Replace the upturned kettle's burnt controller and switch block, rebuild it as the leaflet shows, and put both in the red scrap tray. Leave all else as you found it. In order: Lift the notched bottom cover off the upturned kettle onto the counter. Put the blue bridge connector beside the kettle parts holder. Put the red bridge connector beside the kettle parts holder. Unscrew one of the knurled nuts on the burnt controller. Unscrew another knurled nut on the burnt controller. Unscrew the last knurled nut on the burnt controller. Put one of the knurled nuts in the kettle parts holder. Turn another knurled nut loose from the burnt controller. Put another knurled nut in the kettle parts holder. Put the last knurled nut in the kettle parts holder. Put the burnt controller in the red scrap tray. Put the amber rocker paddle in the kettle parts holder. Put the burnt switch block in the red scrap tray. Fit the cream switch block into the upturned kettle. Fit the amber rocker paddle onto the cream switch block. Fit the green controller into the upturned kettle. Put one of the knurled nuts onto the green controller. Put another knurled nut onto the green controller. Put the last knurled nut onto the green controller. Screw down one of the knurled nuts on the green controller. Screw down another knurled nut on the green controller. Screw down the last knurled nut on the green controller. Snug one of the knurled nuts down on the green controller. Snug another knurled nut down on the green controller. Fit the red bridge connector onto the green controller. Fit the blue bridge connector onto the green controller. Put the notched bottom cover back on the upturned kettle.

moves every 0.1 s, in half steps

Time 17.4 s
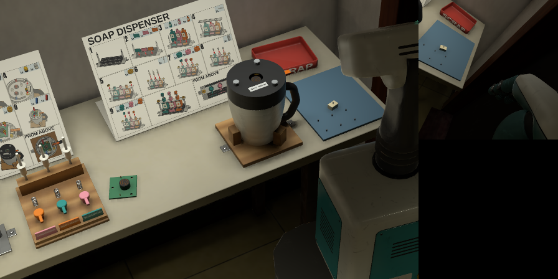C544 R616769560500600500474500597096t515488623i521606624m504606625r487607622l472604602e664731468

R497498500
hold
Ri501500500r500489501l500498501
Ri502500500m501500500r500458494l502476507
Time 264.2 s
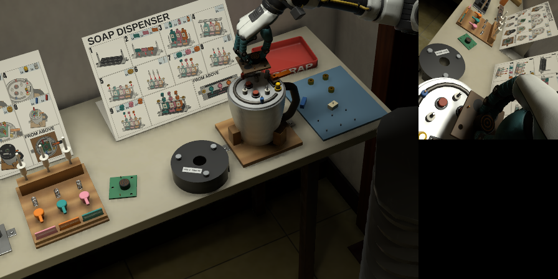C544 R502774609502600501402502478020t515529624i523564625m507564625r490543556l478542551e601746603

R509496599499554499500t502524491i499488496
R515524599500556500500
R522550589499552501500t502524492
R526570568499544501500t502523492i498489497
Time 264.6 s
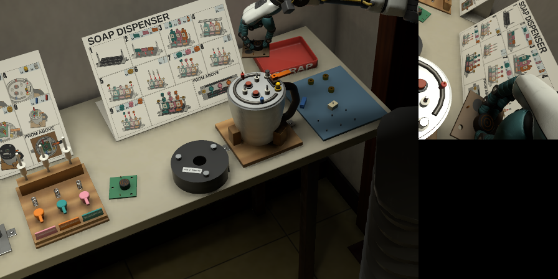C544 R506781629502600498401502515020t515529624i525563625m507564625r490543556l478542551e606741606

R526576548500536503500
R523576531500528503500t502521493i498490497m499489496
R523568523500520503500t502519494i498491497m499490496
R520558514500516503500t501518494i498492497m499491496
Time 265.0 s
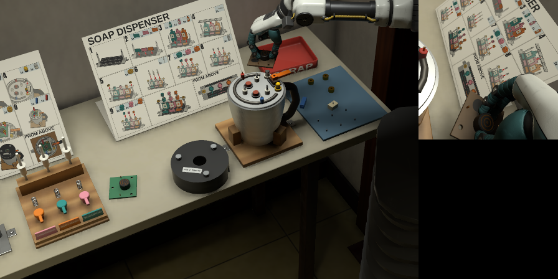C544 R510794635500600497405501532020t515529624i525564625m506564625r490543556l478542551e609746603

R518548510500512503500t501516495
R514540506500510503500i498492498m500492497
R510530504501506501500t502519494i498491497m500490496
R504516501501504501500t502523492i498489496m500489495
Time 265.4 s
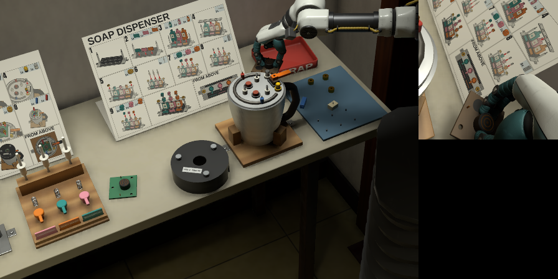C544 R513804638498600497408499539020t515529624i524564625m506564625r490543556l478542551e611750600

Rm500488495
Rt502524492i498488496
Rt502525491m499487495
Rt503526491i498488496
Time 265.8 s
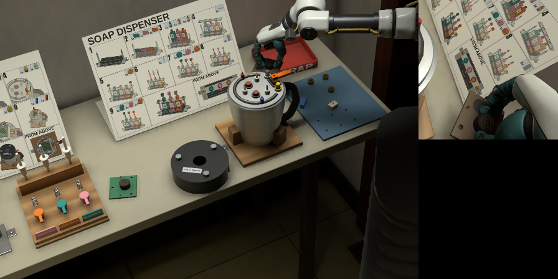C544 R513804638497600497408499540020t515529624i524563625m506564625r490543556l478542551e611750599

Rt503525491m499488495 B503499495
B510498481
Rt502523492i498489497 B519496464
B525494452
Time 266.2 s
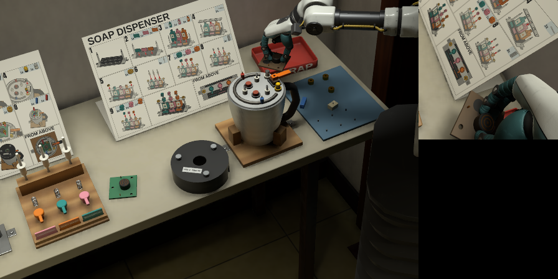C544 R520804646497600498411498546020t515529624i524564625m506564625r490543556l478542551e613751600

Rt502521493m500489496 B527494449
Rt502520493i498490497m500490496 B523495456
R501496496t502519494 B514497473
Rt501518494i499491497m500491496
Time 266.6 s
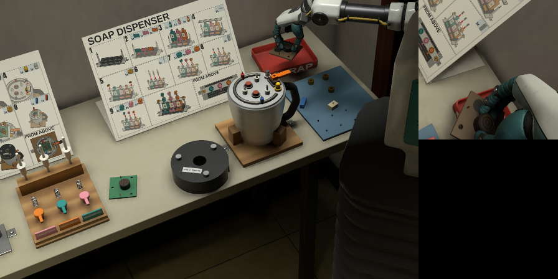C544 R527805657497600497417499556020t515529624i523564625m506564625r490543556l478542551e618750601

hold
Rt501517495
Rt502518494
Rt502520494i498490497m500490496
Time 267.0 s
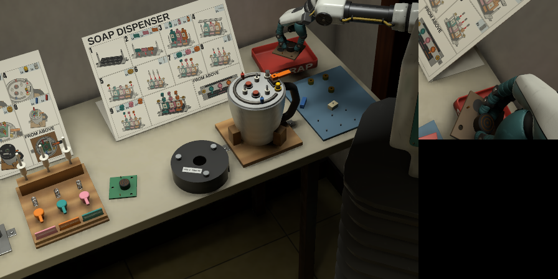C544 R529804656497600498417499555020t515529624i524564625m506564625r490543556l478542551e619750601

Rt502521493
Rt502522493m500489496
hold
hold
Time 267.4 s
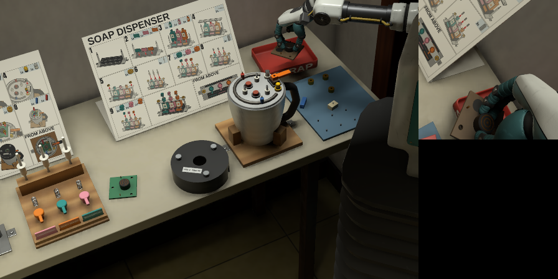C544 R528804657497600498417499555020t515529624i524564625m507564625r490543556l478542551e618751601

R503500511500506500500
R506508528500512500500t502520494
R507524544501520499500
R510536552501522499500
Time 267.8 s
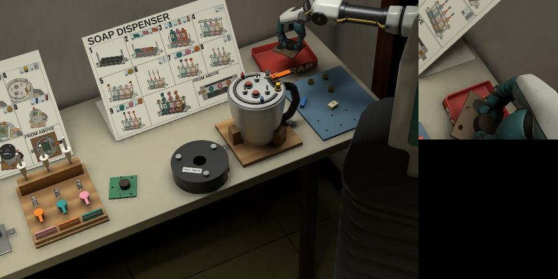C544 R530808663497600498423499563020t515529624i524564625m507564625r490543556l478542551e615753600

R510542552500524497500t502519494i498491497m499490496
R512540551501522496500
R509536542503520497500t502518494m499491496
R509532534504516496500m500491496
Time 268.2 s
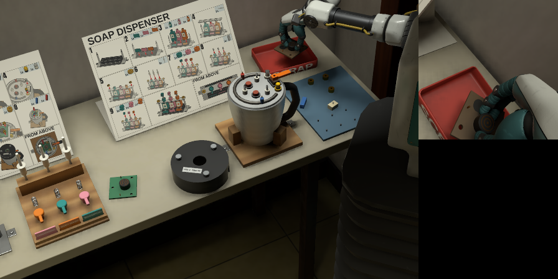C544 R532817673499600498433500574020t515529624i523564625m506564625r490543556l478542551e605758598

R506528523503512497500t502519494m500490496
R504522513t502521493i499490497
R503512506501504499500t502522493i499489497m500489496
R501502499501502499500
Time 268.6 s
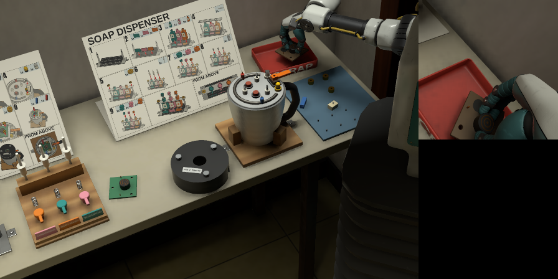C544 R533821676500600499436501577020t515529624i524564625m506564625r490543556l478542551e599759597

hold
R500496497t502520494i498490497m500490496
Rt502518494i498491497
Rt502517494i498492497m500491496
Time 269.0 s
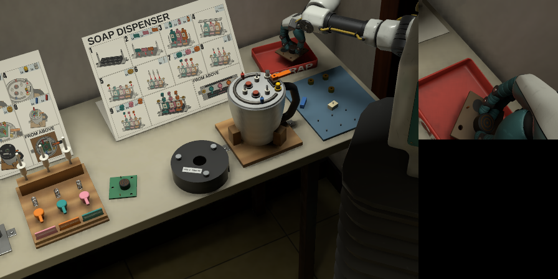C544 R533821676500600499436501577020t515529624i524564625m506564625r490543556l478542551e599759596

R500502500t502516495m500492496
R501512501500502500500m500492497
R501522501t502521493i498490497m499490496
R501526501t502525491i498488496m499488495
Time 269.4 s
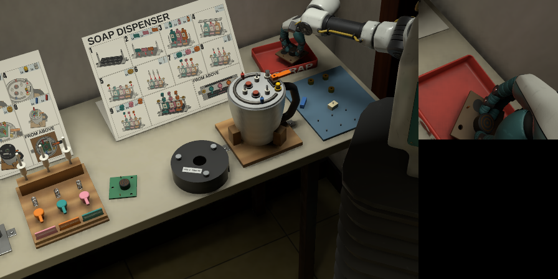C544 R533824677500600499437501577020t515529624i524564625m507564625r490543556l478542551e597760596

R501526499
R500520497t503525491
R500514497
R500508497
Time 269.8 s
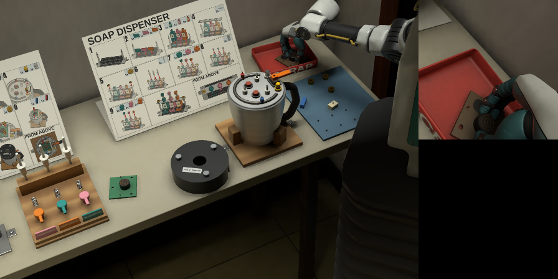C544 R533830677501600499437501577020t515529624i524564625m506564625r490543556l478542551e593761595

Rt501512497i499494498m500494498
R500498497t499500500i500500501m500500501
Rt500498500i500502500m500502500
Rt500496500i500504500m500504500
hold
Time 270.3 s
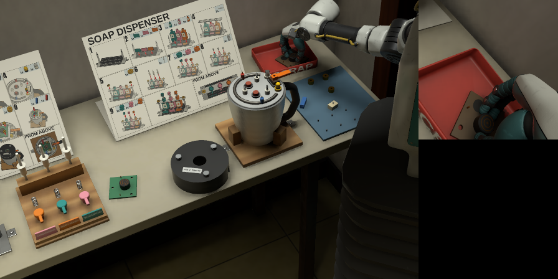C544 R533830677500600499437501577025t515526624i524565625m506566625r490543556l478542551e593761595

Ri500503500
Ri500503500m500502500
hold
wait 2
R501478496m500501500
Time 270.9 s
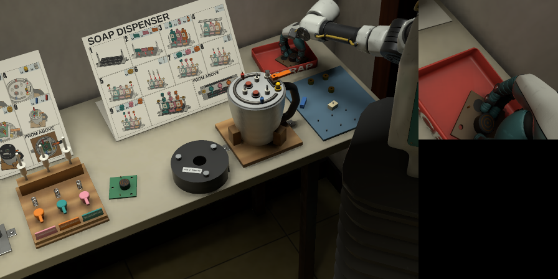C544 R533830677500600499437501577029t515525624i524568625m506569625r490543556l478542551e593761595

R501454496
R497430492500496500500r500498502l500499502
R496426484500494500500r500499504l500499503
R496448484500494500500r500497505l501497504
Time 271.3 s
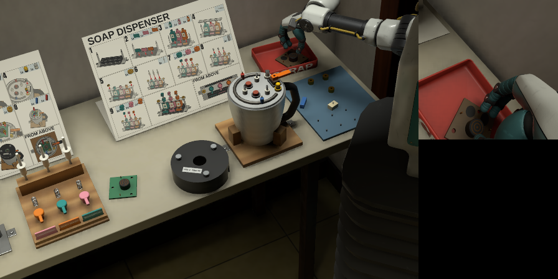C544 R532821676500600499436501576030t515524624i524569625m506570625r490542557l478541552e600759597

Rr500499506l501499505
Rl500500503
Ri500501501r500501503l500500503
Rr500500502
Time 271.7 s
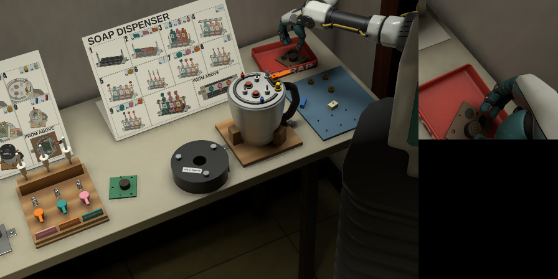C544 R532817675500600499434501575030t515524624i524569625m506570625r490540564l478540557e602758598

Rt500498501i500502501
Rt500491502i499510502m500492496
Rt500479502i496523501m499481479
Rt500470499i495530498m500475461r500500501l500500501
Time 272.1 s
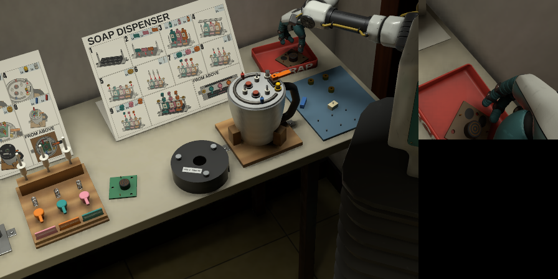C544 R532817675500600499434501575045t515510626i522586628m505555612r490540565l478539558e602758598

Rt500472497i494525496m500483458
Ri495514497m501495475
Rm501499490
Rm500500495
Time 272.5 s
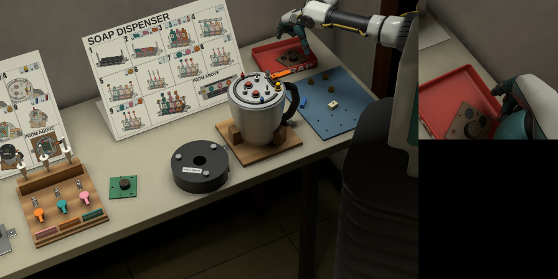C544 R532817675500600499434501575072t515488623i516606624m506544578r490540566l478539559e602758598

hold
R497488492500496500500t500511502i499483502m500500497
R493474479500490500500i499489502
R486460463500480500500t501515501i500486501
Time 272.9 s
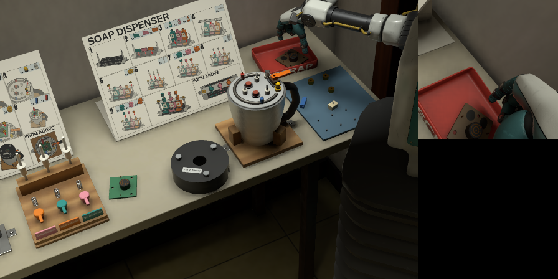C544 R531814673500600499431501572056t515497625i515593626m506544574r490540566l478539559e603758598

R480454449497472500500t500510500i500492500
R476446436497464500500t500509499i500497499
R471438424499458499500t500503500i500497500
R470432411499452499500t500499500i500501500
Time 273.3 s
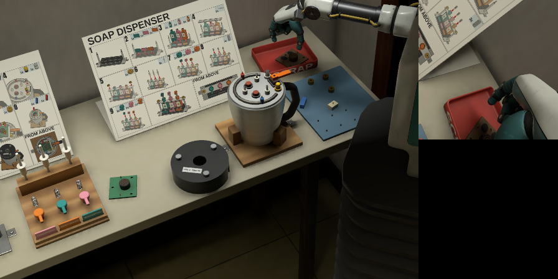C544 R526803660501600499415502552044t515507625i515587625m506544574r490540566l478539559e611754600

R470428405499448499500t500508500i500490500m500500499r500500499l501500499
R471426401499446499500t500502500i500498500m500499500r500500501l501500500
R474428398499446499500t501512499i501488499m500500499r500500499l500500499
R477430395500446500500t500498500i500503500m500500501r500500501l500500501
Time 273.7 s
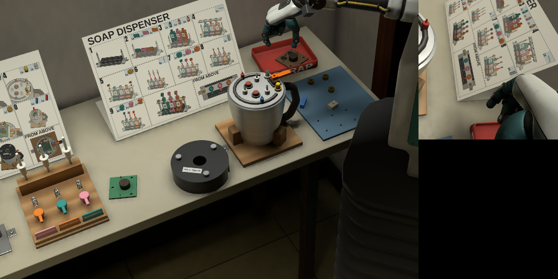C544 R521789640503600500402503517033t515513624i515579625m506543574r490540566l479539559e617746605

R480434398500446500500t500497500
R485442401499448501500
R487450405500452503500
R492464411500458503500i500501500
